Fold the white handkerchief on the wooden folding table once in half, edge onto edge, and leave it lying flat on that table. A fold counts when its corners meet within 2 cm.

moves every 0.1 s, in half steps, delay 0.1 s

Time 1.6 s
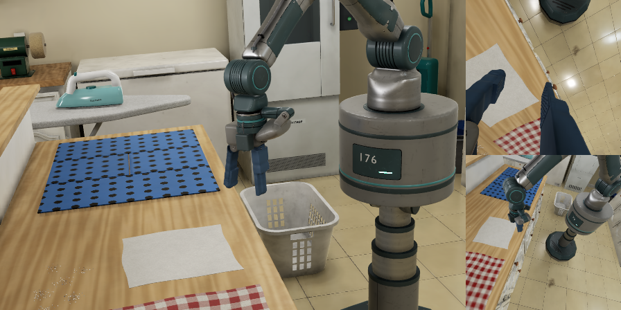C518 R505629566505600497582494443065e557510627

R399550528498500500500
R401550530498500500496
R401550528498500500500
R401548528498502500500
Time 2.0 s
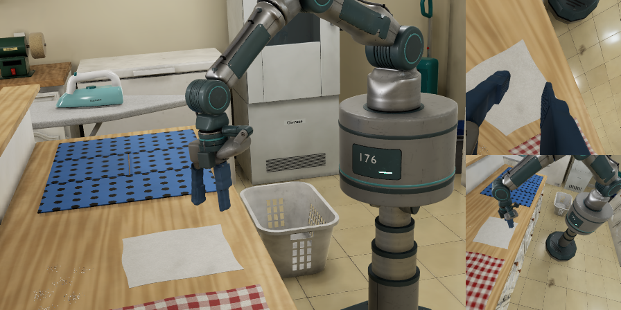C518 R484640572507600496582492443058e543524628

R416542524498502500500
R439530519
R468514510
hold
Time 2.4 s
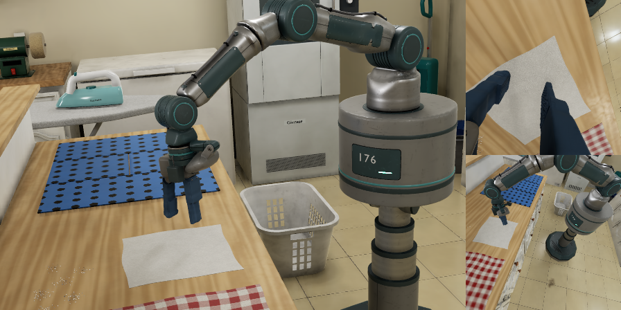C518 R468648576508600495582490443058e533540630

R500498500
hold
hold
hold
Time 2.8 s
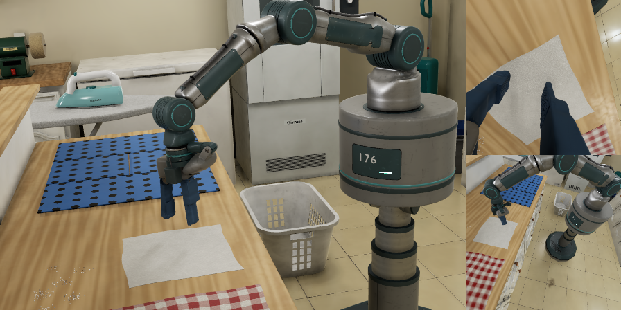C518 R467648576508600495582491443058e532542630

R504496503
R506494501
R506492501
hold
hold
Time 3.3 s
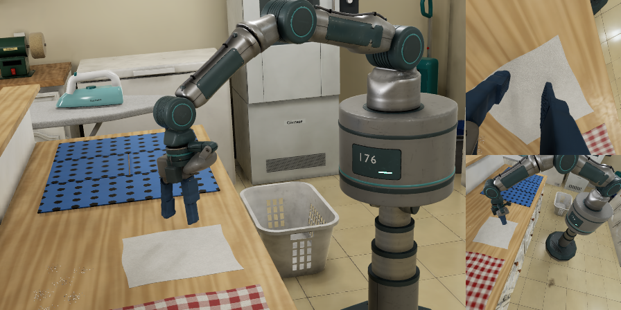C518 R468648576507600495582491443058e532541630

hold
R510522499
R514546498498498500500
R514554498
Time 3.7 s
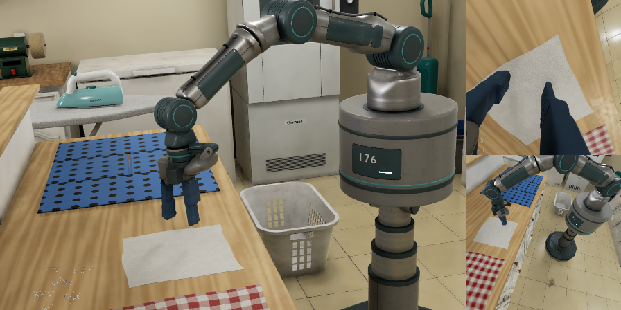C518 R468650576507600495582491443058e532541630

R506540501
R504528503
R504522503
R502510500
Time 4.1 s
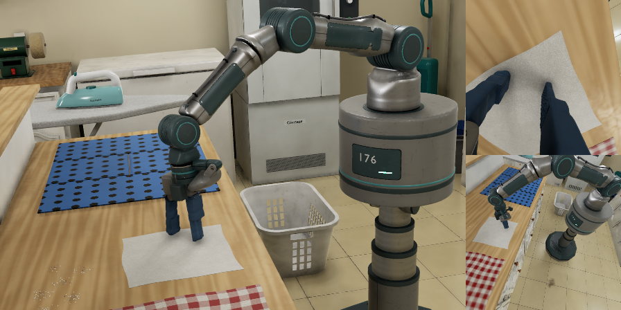C518 R469659576508600494582490444058e531546629

hold
hold
R506502513
R508502525
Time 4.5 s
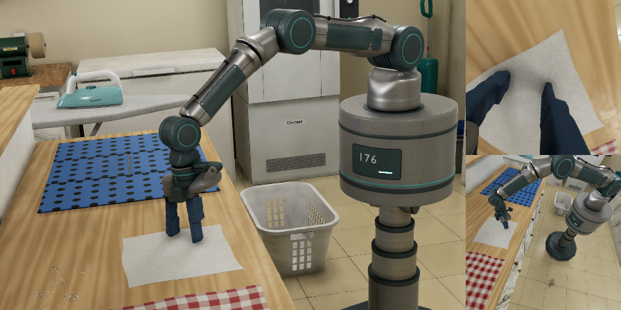C518 R469660576507600495582491444058e531547629

R510502544
R510504556
R512504568
R515504575
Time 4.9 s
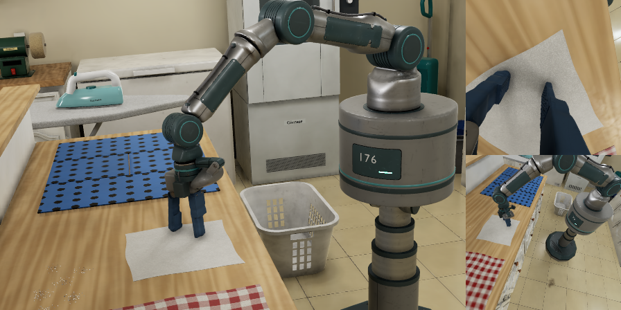C518 R470660585507600494582491444058e531542632

R515504579
R515504577
R513504575
R514504571
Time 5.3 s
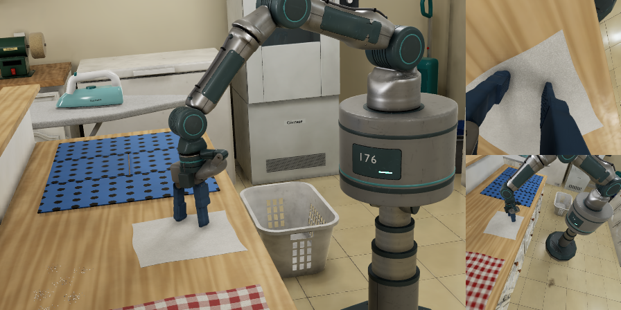C518 R472660599507600494582491444058e530533639

R513504561
R513504548
R509504534
R509504523
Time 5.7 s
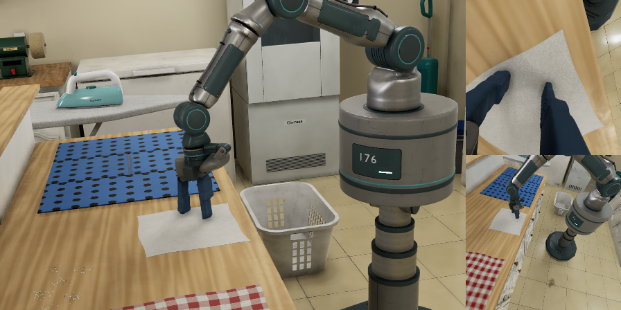C518 R474660610507600494582491444058e529528645

R506504513
hold
hold
hold
R506488503
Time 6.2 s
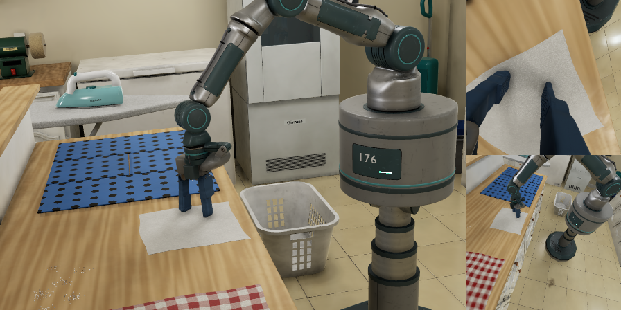C518 R474660612507600495582491444058e529527646

R504474501500502498500
R498460484498508498500
R495456465500516500500
R490458444500526500500
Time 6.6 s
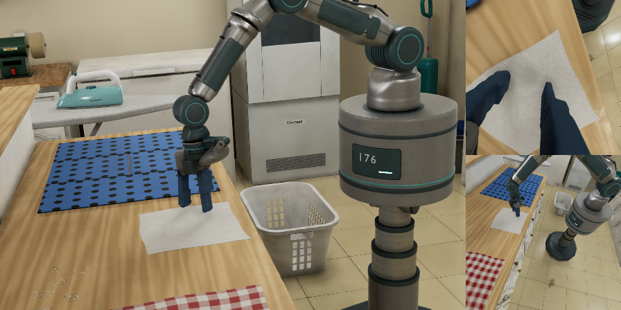C518 R474655610508599494580490441058e530525646

R488464432500532500500
R487474425500534500500
R487480425500536500500
R487486425500536500500
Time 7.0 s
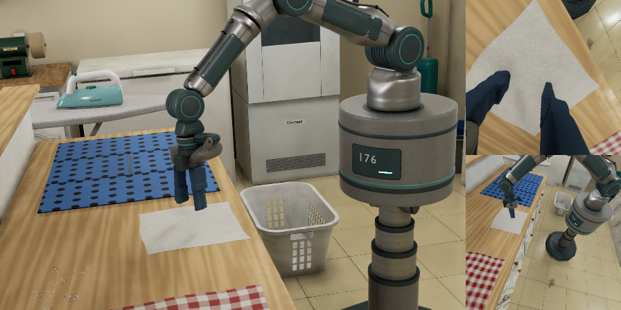C518 R471649596506600493565491425058e532526641

R485490425498534502500
R485494425498534502500
R487496425500534502500
R487498425500536500500
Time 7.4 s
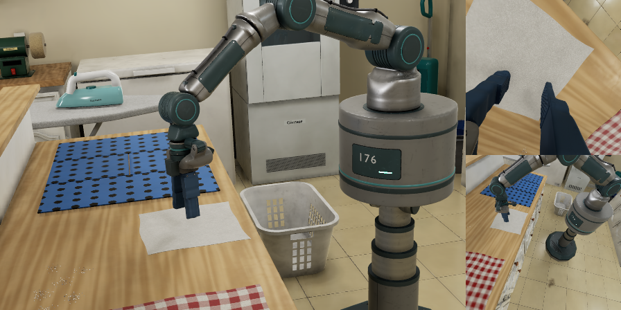C518 R467647581504600492545491411058e533534634

R486502429500534500500
R490504444498526502500
R493504463498518502500
R499500482
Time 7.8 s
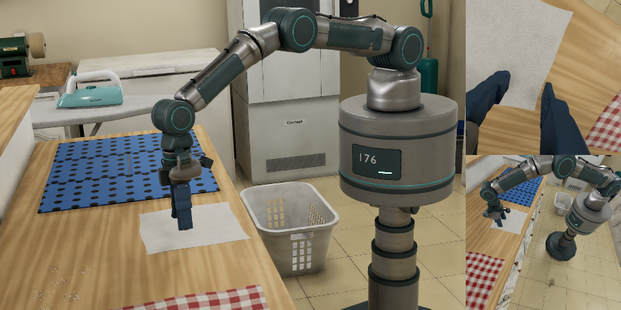C518 R464649568503600492526492404058e533546628

hold
hold
hold
R503520496500502500500
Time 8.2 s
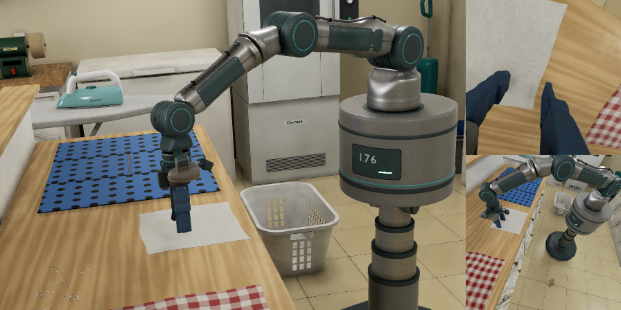C518 R464649567502600491523491403058e533549627

R501540492500504500500
R503550492500504500500
R503538496
R504528501
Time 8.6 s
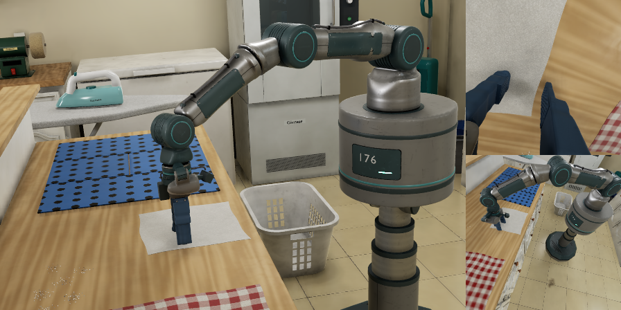C518 R464657565502600492521491403058e532555626

R504522503
hold
R504506503
hold
